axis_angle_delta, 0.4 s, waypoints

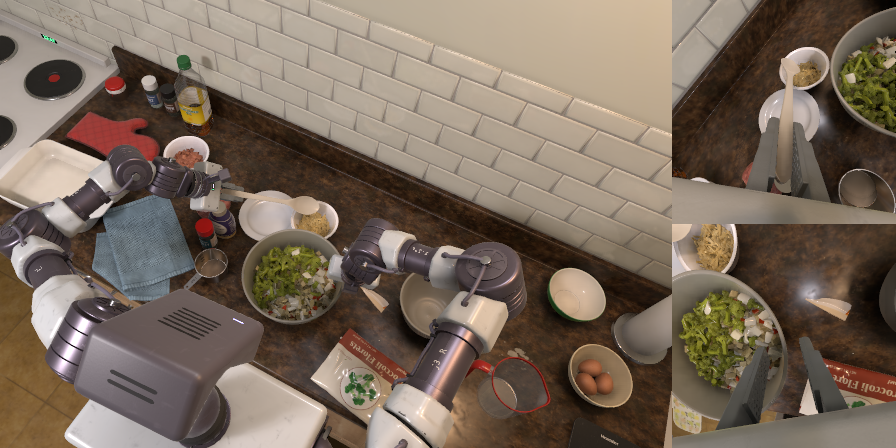R 499 -8 145, 19 18 -96, 28 -95 -12, 38. L 561 321 193, 56 -41 -72, -82 -38 -43, 14. Camera 24 -150 1223, 48 19 -86, 46 -89 6

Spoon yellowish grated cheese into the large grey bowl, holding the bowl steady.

right position: -0.2 0.4 -1.1; rotation: 0.04 -0.89 -0.46 1.1
left position: -0.1 0.0 0.0; rotation: -0.75 -0.65 -0.05 0.2; gripper: 0.0
